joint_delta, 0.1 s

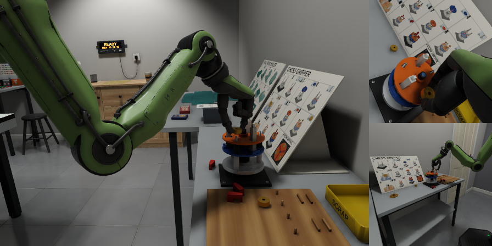R joints 15 11 114 -94 7, 524 -238 153, -2 -10 -99, 99 -15 -1, 10, tips 15 30 124, 15 65 125, 7 44 64, -10 42 56. Torso joints 765. Base. Camera 55 -676 352, 56 78 -27, 81 -59 -5

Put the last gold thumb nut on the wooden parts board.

R503501506490499490t500510497i501490497m500501499r500501499 B500500500
